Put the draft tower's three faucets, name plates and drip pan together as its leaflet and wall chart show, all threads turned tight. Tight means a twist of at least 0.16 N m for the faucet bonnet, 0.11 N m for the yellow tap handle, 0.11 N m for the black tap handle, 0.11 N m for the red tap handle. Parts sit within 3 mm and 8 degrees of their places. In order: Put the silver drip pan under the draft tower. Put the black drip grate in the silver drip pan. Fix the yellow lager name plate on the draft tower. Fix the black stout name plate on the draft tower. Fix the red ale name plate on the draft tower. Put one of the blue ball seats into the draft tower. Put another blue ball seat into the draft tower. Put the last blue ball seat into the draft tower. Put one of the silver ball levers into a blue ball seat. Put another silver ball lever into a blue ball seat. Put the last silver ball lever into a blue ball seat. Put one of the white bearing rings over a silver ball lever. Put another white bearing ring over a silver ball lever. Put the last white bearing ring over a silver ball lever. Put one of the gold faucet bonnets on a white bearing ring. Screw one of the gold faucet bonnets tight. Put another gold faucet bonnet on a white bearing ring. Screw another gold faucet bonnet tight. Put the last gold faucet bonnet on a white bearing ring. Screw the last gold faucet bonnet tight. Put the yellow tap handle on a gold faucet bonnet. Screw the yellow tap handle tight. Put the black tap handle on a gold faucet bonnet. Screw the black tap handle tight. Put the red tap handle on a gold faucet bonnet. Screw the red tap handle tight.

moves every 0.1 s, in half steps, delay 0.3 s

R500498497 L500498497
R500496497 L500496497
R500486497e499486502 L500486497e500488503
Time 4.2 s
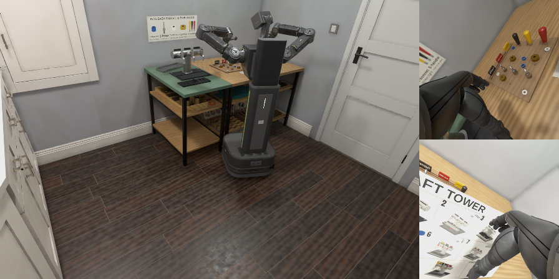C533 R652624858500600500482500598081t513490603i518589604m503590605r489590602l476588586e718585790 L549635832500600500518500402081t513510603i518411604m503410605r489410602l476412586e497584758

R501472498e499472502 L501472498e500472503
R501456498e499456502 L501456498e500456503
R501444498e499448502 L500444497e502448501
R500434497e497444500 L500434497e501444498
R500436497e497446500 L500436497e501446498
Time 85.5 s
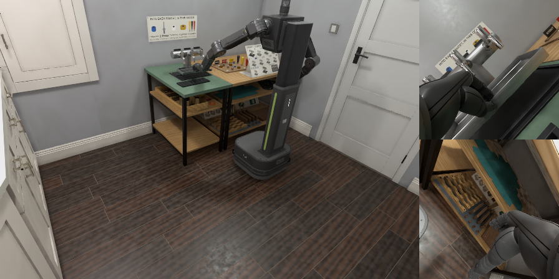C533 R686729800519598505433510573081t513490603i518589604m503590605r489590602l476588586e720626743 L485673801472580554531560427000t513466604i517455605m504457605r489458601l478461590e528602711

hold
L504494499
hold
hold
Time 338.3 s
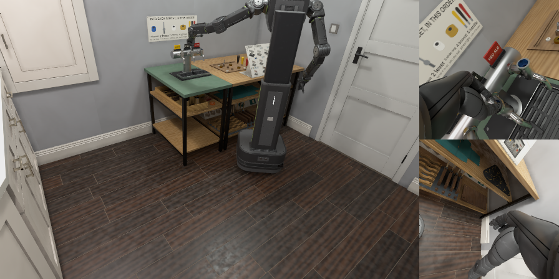C533 R725699773518598491495510599081t513490603i518589604m503590605r489590602l476588586e716596708 L473629819500600501526501403000t513470604i514454606m505463557r492466551l482466546e528568745

Lt500501500i500498500
Lt500502500i500498499
Lt500502500i500496500
Lt500505500i499490500m500500501r500500501l500500501
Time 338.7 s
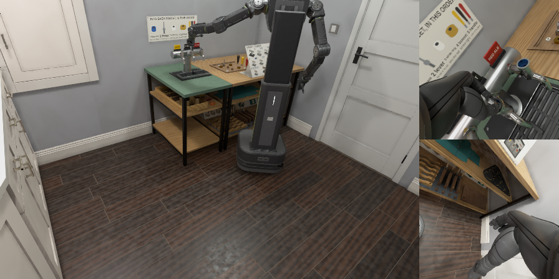C533 R725699773518598491495510599081t513490603i518589604m503590605r489590602l476588586e716596708 L473629819500600501526501403001t513472604i514453606m505463557r492466551l482466546e528568745

Lt500506500i499484499m500500503r500500502
Lt500504500i499491498m500500504r500501502l500500501
Lt500501500i500497499m500500502r500501502l500500501
Lt500499500i500502500m500500502r500500502l500500501
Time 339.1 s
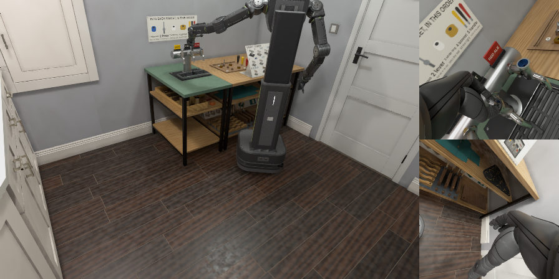C533 R725699773518598491495510599081t513490603i518589604m503590605r489590602l476588586e716596708 L473629819500600501526501403007t513476604i513449607m505463557r492466551l482466546e528568745

Lm500500502r500500502l500500501
L503496500l500500501
L503482500
L501464499l500501502
L501452501
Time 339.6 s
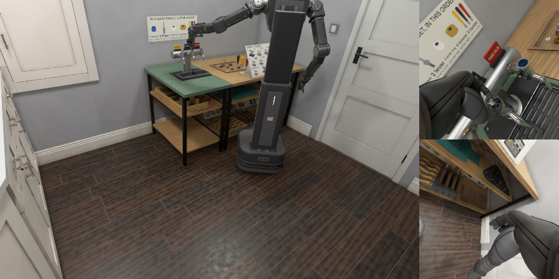C533 R725699773518598491495510599081t513490603i518589604m503590605r489590602l476588586e716596708 L473629819500600501526501403011t513478604i513444605m506464561r492466554l482466548e528568745

L501450501l500501501
L501462501
hold
L503492500
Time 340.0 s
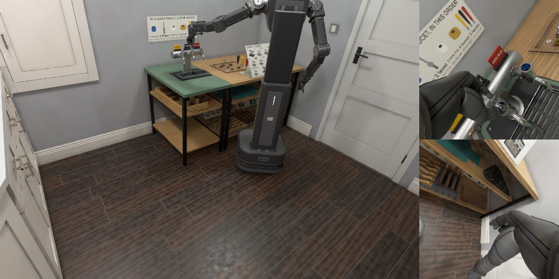C533 R725699773518598491495510599081t513490603i518589604m503590605r489590602l476588586e716596708 L473624819500600501526501403011t513477604i513444605m506464562r492466555l482467550e528566744

hold
hold
L513488512500494500500
L527478527500486500500
L549470550499480499500
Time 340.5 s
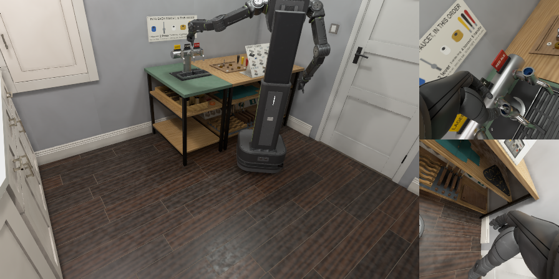C533 R725699773518598491495510599081t513490603i518589604m503590605r489590602l476588586e716596708 L473621819500600501526501403011t513477604i513444605m506464562r492466555l482467550e527565743

L567470569500478500500e489474506
L580472584500474500500
L589478592500472500500
L592494595500468500500
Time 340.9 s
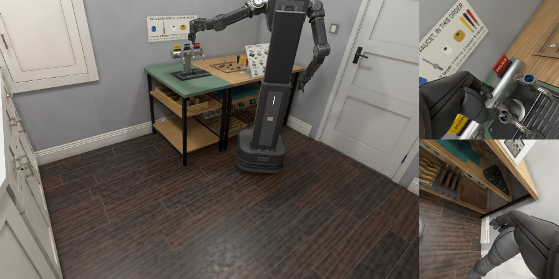C533 R725699773518598491495510599081t513490603i518589604m503590605r489590602l476588586e716596708 L477618823500600500532500405011t513477604i513444605m506464562r492466555l482467550e527563742

L591514593500466500500
L585536585501466499500
L576550577501468499500
L562558562501470499500
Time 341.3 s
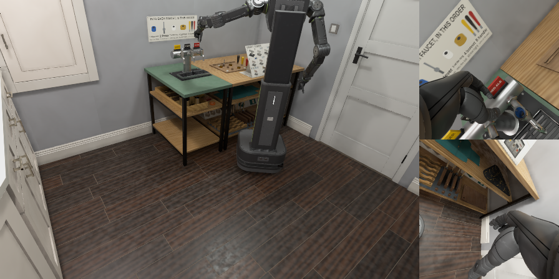C533 R725699773518598491495510599081t513490603i518589604m503590605r490590602l476588586e716596708 L491615838500600499547499412011t513477604i513444605m506464562r492466555l482467550e525560747

L551560551501474501500
L540556539501480501500
L533550532503484500500
L522532520
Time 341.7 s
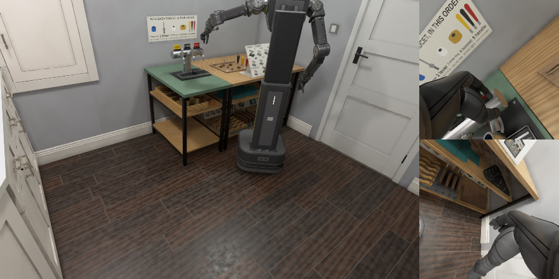C533 R725699773518598491495510599081t513490603i518589604m503590605r489590602l476588586e716596708 L503622851500600499563499422011t513477604i513444605m506464562r492466555l482467550e523559760

L513516509
hold
L503500500500500500500
hold
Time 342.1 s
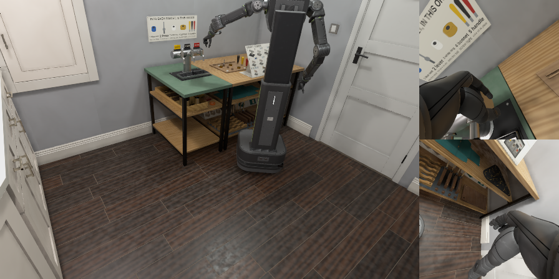C533 R725699773518598491495510599081t513490603i518589604m503590605r489590602l476588586e716596708 L509631857500600500570500429011t513477604i513444605m506464562r492466555l482467550e528568767

hold
hold
B503497496
B511488484
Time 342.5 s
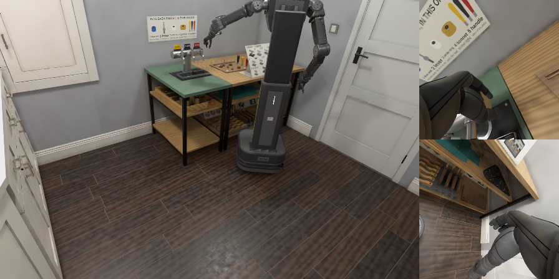C533 R725699773518598491495510599081t513490603i518589604m503590605r489590602l476588586e716596708 L509632858500600500571500429011t513477604i513444605m506464562r492466555l482467550e528569768

B522477469
B530468458
B533465454
L509498505 B530468458
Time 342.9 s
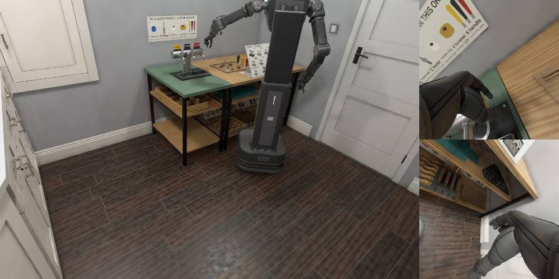C533 R727699773518598491497509600081t513490603i518589604m503590605r490590602l476588586e717596709 L513632861501600500569500428011t513477604i513444605m506464562r492466555l482467550e531569772

B522477470
B510489486
hold
hold
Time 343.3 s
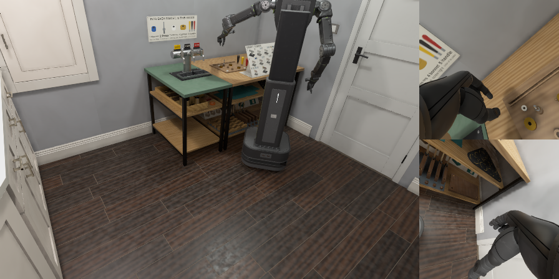C533 R748700775516598488509510599081t513490603i518589604m503590605r489590602l476588586e728596712 L547632891500600499560500420011t513477604i513444605m506464562r492466555l482467550e551569798

hold
hold
hold
hold
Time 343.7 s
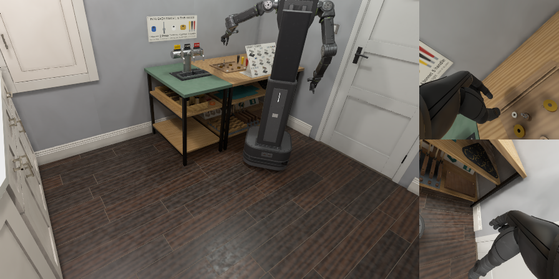C533 R750699773516598489512509599081t513490603i518589604m503590605r489590602l476588586e730596712 L551632893500600500558500418011t513477604i513444605m506464562r492466555l482467550e555569802

hold
hold
hold
hold
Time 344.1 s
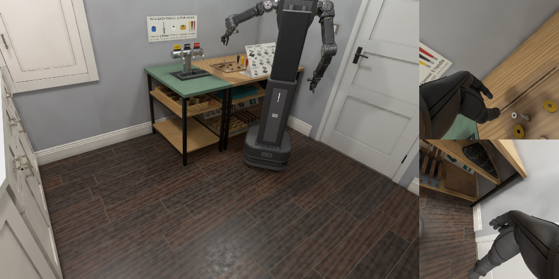C533 R751700775516598488512510599081t513490603i518589604m503590605r489590602l476588586e730596712 L553632895500600499558500418011t513477604i513444605m506464562r492466555l482467550e556569802

hold
L504516500500492500500
L503538499500484500500
L504568500500474500500
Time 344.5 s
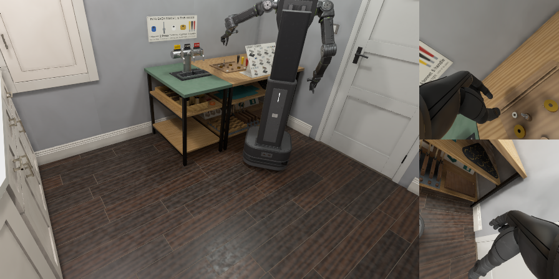C533 R751699774516598488512510599081t513490603i518589604m503590605r490590602l476588586e730596712 L552632894500600500558500418011t513477604i513444605m506464562r492466555l482467550e556569802

L506590502502468501500
L509602501502462501500
L509602501501460503500
L509588501501460503500
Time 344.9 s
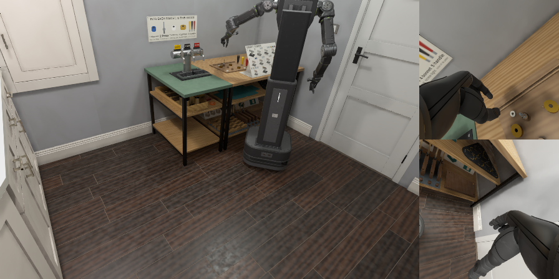C533 R751699774516598488512510599081t513490603i518589604m503590605r489590602l476588586e730596712 L552637894501600499564499423011t513477604i513444605m506464562r492466555l482467550e559574803

L507570500501464503500
L506550499502468501500
L504536498500472500500
L504526498500478500500
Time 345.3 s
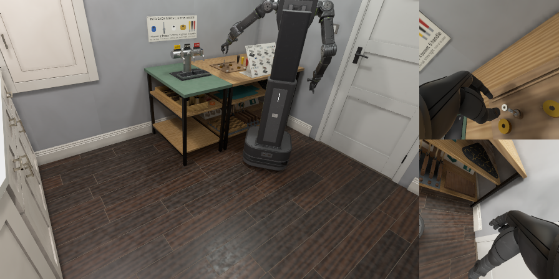C533 R751699774516598488512510599081t513490603i518589604m503590605r489590602l476588586e730596712 L553654895500600500579499439011t513477604i513444605m506464562r492466555l482467550e570586808

L504518498499482502500
L504512498
hold
hold
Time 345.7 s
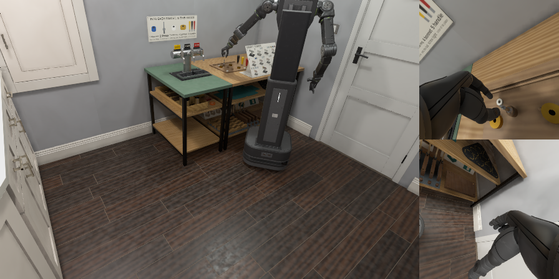C533 R751699774516598488512510599081t513490603i518589604m503590605r489590602l476588586e730596712 L554662895501600500589499454011t513477604i513444605m506464562r492466555l482467550e578590813

hold
hold
hold
hold
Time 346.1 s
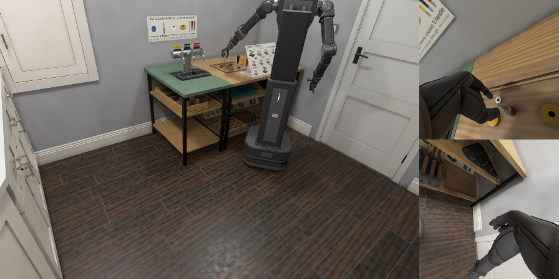C533 R751699774516598488512510599081t513490603i518589604m503590605r489590602l476588586e730596712 L554664895500600499591500458011t513477604i513444605m506464562r492466555l482467550e580591815

L498498499
L497498498
hold
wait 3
L501514498
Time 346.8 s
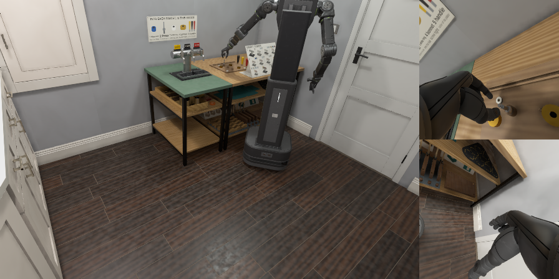C533 R751699774516598488512510599081t513490603i518589604m503590605r489590602l476588586e730596712 L554664895500600499591500458011t513477604i513444605m506464562r492466555l482467550e580591815

L503530499503498499500
L503542499
L503542499
L501536498
L501528498
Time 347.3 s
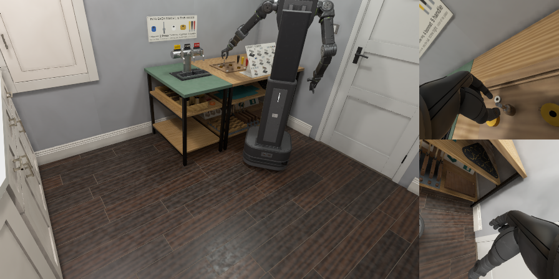C533 R751699774516598488512510599081t513490603i518589604m503590605r489590602l476588586e730596712 L554667895500600500591500458011t513477604i513444605m506464562r492466555l482467550e581591815

L501518498
L501512498
hold
hold
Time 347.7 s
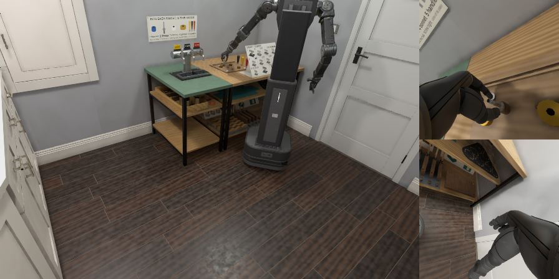C533 R751699774516598488512510599081t513490603i518589604m503590605r489590602l476588586e730596712 L554673895500600500591500458011t513477604i513444605m506464562r492466555l482467550e586592820

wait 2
Lt500495500i500505500
hold
Li500505500
Lt500496500i501506500
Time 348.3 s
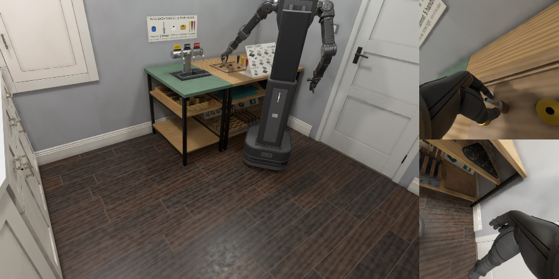C533 R751699774516598488512510599081t513490603i518589604m503590605r489590602l476588586e730596712 L554674895500600501591500458011t513477604i513444605m506464562r492466555l482467550e587592820

Lt500496500i501506500
Lt500496500i501506500
Lt500496500i500503500
Lt500496499i500505498
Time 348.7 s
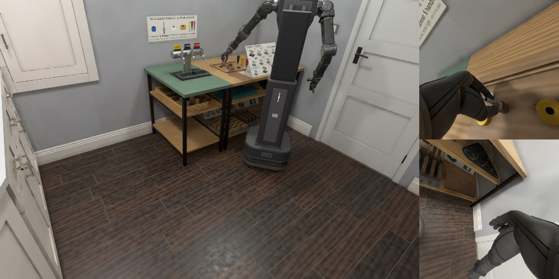C533 R751699774516598488512510599081t513490603i518589604m503590605r489590602l476588586e730596712 L554674895500600501591500458002t513472604i514451606m506464562r492466555l482467550e587592820

Lt500493497i501509496m500500498r500500498l500500498
Lm500500497l501500498
Lt501491497i502510497r500500497
Lm500500497l501500498
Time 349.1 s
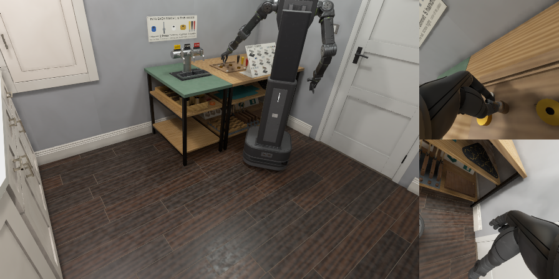C533 R751699774516598488512510599081t513490603i518589604m503590605r489590602l476588586e730596712 L554674895500600501591500458000t513470605i513453606m505464562r492466555l482467550e587592820

Lr500500498
Lm500500497r500500498l500500498
hold
hold
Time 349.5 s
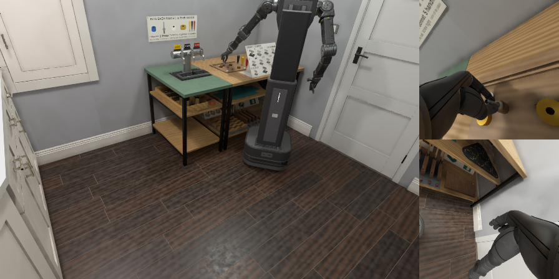C533 R751699774516598488512510599081t513490603i518589604m503590605r489590602l476588586e730596712 L554674895500600501591500458000t513470604i514454606m506464559r492467552l483467548e587592820

Lm500499498r499499499l500499498
hold
L501494498
L501490498r500499499l500499499
L501482498
L501472498t501493498i500508497r500499499
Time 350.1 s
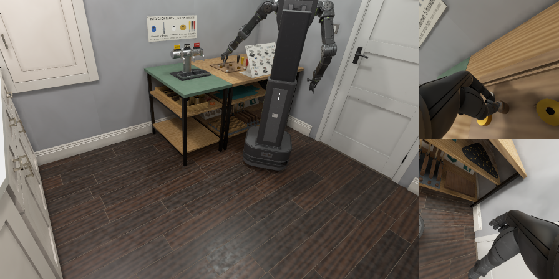C533 R751699774516598488512510599081t513490603i518589604m503590605r489590602l476588586e730596712 L554674895500600501591500458000t513470604i514454606m506463555r492466550l482466544e587592820

L501464498t501495499i500506498m500500501r500499500l500500501
L501458498m500501502r500500501
L499462497t502493498l500501502
L501474498r500501501
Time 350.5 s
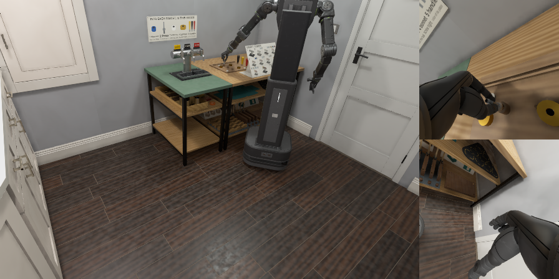C533 R751699774516598488512510599081t513490603i518589604m503590605r489590602l476588586e730596712 L554672895500600501591500458000t513470604i514454606m506462554r492465549l482465544e585592819

hold
hold
hold
L486482484e475490484
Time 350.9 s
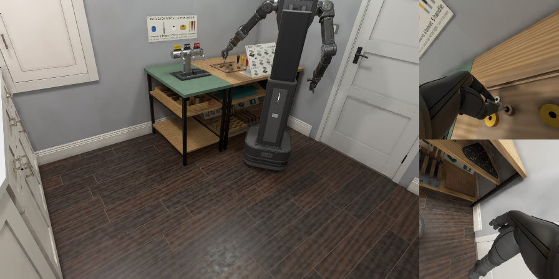C533 R751699774516598488512510599081t513490603i518589604m503590605r489590602l476588586e730596712 L554666895500600501591500458000t513470605i513454606m506463556r492465550l482466545e581591815

L470466469t500494499m500500501r500500501e453484463
L451448450
L438436437
L430424427i501507498
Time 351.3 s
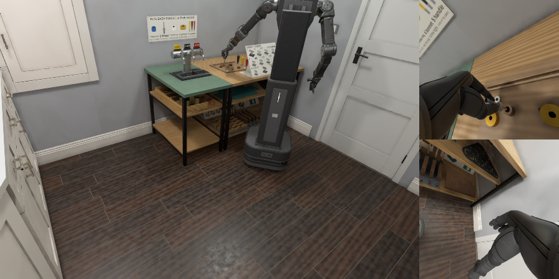C533 R751700774516598488512510599081t513490603i518589604m503590605r489590602l476588586e730596712 L553665894500600501591500458000t514470604i513454606m506463556r492466550l482466546e580591815

L427420425t500492498
L426418422t501492497i502509497m500500499r500499499
L426418422t501491497i502510497l501500499
L426418422m500499498r500499498
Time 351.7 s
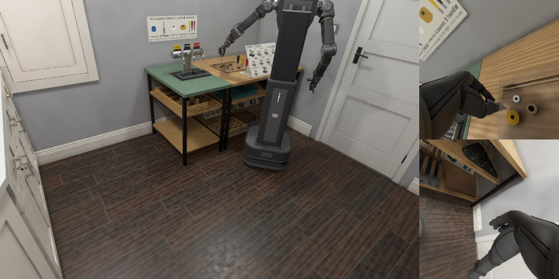C533 R751699774516598488512510599081t513490603i518589604m503590605r489590602l476588586e730596712 L544656885500600501591500459000t513470605i513454606m506463557r492466551l482466546e568586803

L425418424500500500500
L425420424l500499499
L424422423
L422422422
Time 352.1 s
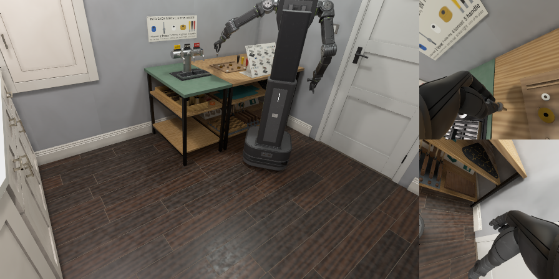C533 R751699774516598488512510599081t513490603i518589604m503590605r489590602l476588586e730596712 L531642872500600501591500458000t513470605i514454606m506463556r492465550l482466545e556574789

L420424418e510502421
L420430418500498500500e521520426
L421438416e528532437
L425452421e526528452
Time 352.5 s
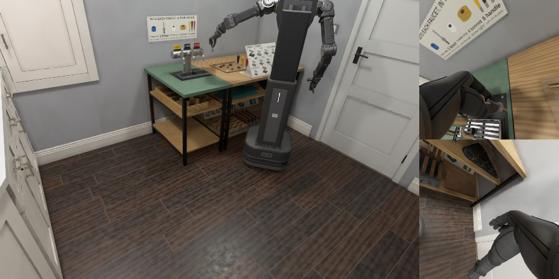C533 R751699774516598489512510599081t513490603i518589604m503590605r490590602l476588586e730596712 L518629859501600501591500458000t513470605i514454606m506462555r492464549l482465544e551565776

L430466427e524528466
L440480438e518520476
L451490447e512508481
L465500461e506502487
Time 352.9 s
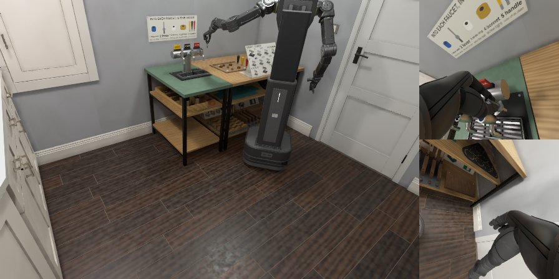C533 R751699774516598489512510599081t513490603i518589604m503590605r489590602l476588586e730596712 L505618846502600502591499459000t512469605i514454606m506462555r492464549l482465544e555569765

L478510474502500501500e504500490
L490510486t503492497m500500499r500500499e503502495
Lt502494498i500507497
Lt502495499i500506498m500500501r500500501l500501501
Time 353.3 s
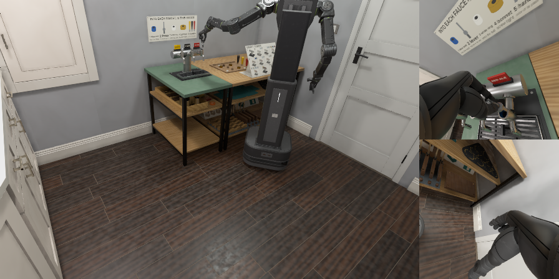C533 R751699774516598489512510599081t513490603i518589604m503590605r489590602l476588586e730596712 L495617835501600502591499459000t512469605i514454606m506462555r492464549l482465544e557571761

Lr500501502
Lm500501502
Lt501494498l500500501
hold
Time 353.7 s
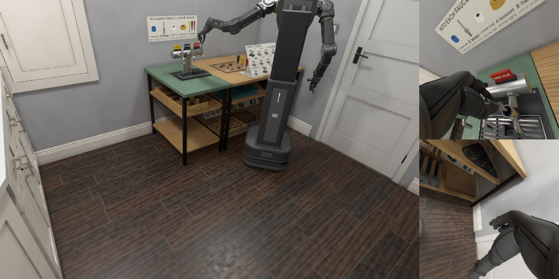C533 R751699774516598489512510599081t513490603i518589604m503590605r489590602l476588586e730596712 L494618834501600503591500459000t513470605i513454606m506462554r492464548l482465544e557571761

hold
L503498502
hold
hold
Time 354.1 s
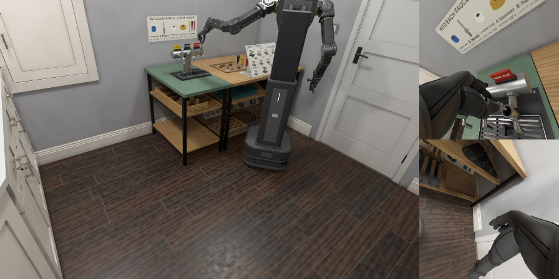C533 R751699774516598489512510599081t513490603i518589604m503590605r489590602l476588586e730596712 L494618834501600503591500459000t514470605i513454606m506463556r492465550l482466546e557571761

hold
L506512499500504504500
L506524499499508509500
L506532499499508509500
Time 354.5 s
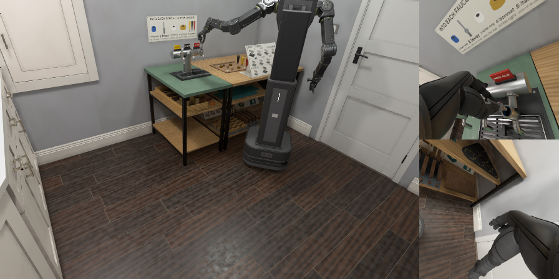C533 R751699774516598489512510599081t513490603i518589604m503590605r489590602l476588586e730596712 L494618834501600503591500459000t514470605i513454606m506463556r492465550l482466546e557571761

L504530498
L503524499
L503516499
L503510502t499494498i501507497
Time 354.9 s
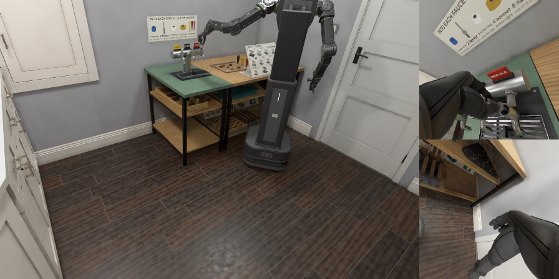C533 R751699774516598489512510599081t513490603i518589604m503590605r489590602l476588586e730596712 L495622834497600502589503455000t514470605i513454606m506463556r492465550l482466546e559573760

L502506501
L502506501
L503506499t501493498i501507498
hold
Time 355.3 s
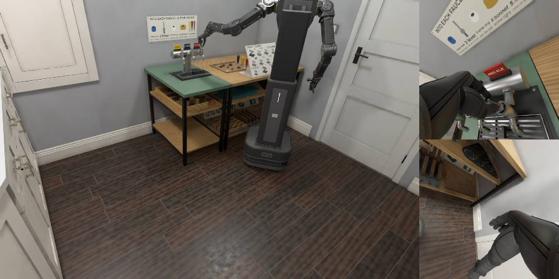C533 R751699774516598489512510599081t513490603i518589604m503590605r489590602l476588586e730596712 L495625834497600502589504455000t513470605i514454606m506463556r492465550l482466546e559574761

Lt501494498i501506498
Lt501494499
hold
Lm500500501
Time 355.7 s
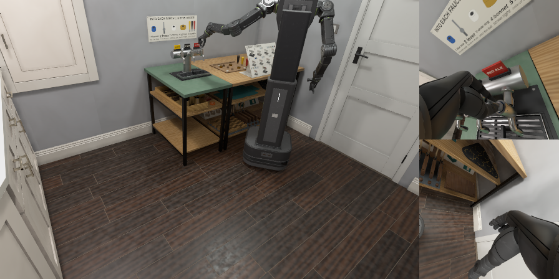C533 R751699774516598489512510599081t513490603i518589604m503590605r489590602l476588586e730596712 L495626834497600502589503455000t513470604i513454606m506463556r492465550l482466546e560574761

L502498501
hold
L502500501
L502506501498502499500
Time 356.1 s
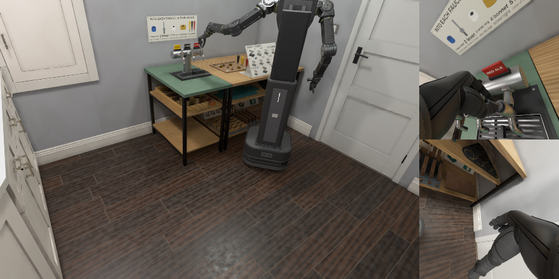C533 R751699774516598489512510599081t513490603i518589604m503590605r489590602l476588586e730596712 L495626834497600502589504455000t513470605i514454606m506463557r492465550l482466546e560574761

L502510501498502496500
L501512503496500495500
L501510503496500495500
L503508502
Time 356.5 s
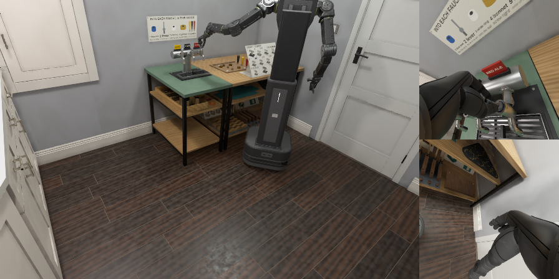C533 R751699774516598489512510599081t513490603i518589604m503590605r489590602l476588586e730596712 L495627834498600502589503455000t513470605i514454606m506463557r492465550l482466546e560574761

L504506500
L503506499
hold
hold
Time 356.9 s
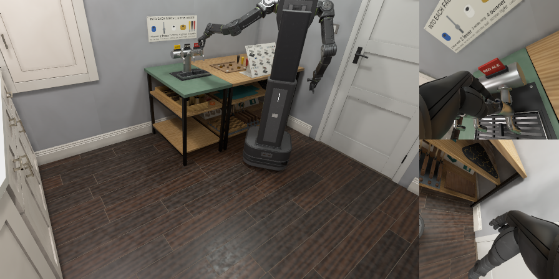C533 R751699774516598489512510599081t513490603i518589604m503590605r489590602l476588586e730596712 L495629834500600500589500455000t513470605i513454606m506463557r492465550l482466546e559574763

L502500501
hold
hold
Lt500497499i500503499
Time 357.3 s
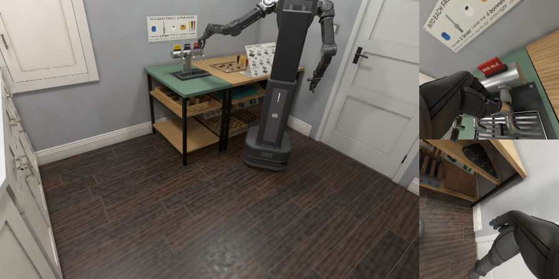C533 R751699774516598489512510599081t513490603i518589604m503590605r489590602l476588586e730596712 L495630834500600500589500455000t513470605i514454606m506463557r492465550l482466546e559574763

Lt501500500i500499500
Lt500501500
Lt500502500i500499500
Lt500502500i500498500
Lt500503500i500497500
Lt500506500i499492500m500500502r500500502l500500501
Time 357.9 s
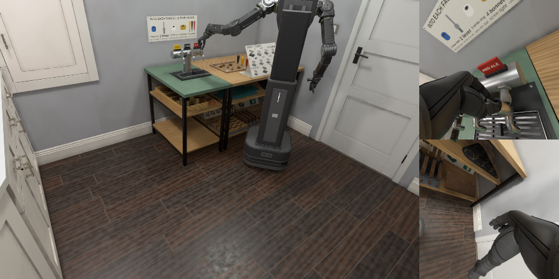C533 R751699774516598489512510599081t513490603i518589604m503590605r489590602l476588586e730596712 L495630834500600500589500455001t513471605i513452606m506463557r492465550l482466546e559574763

Lt500505500m500501503l501501502
Lt500503499l500501503
Lm500500502r500500502l501501502
Lm500500502l500500501
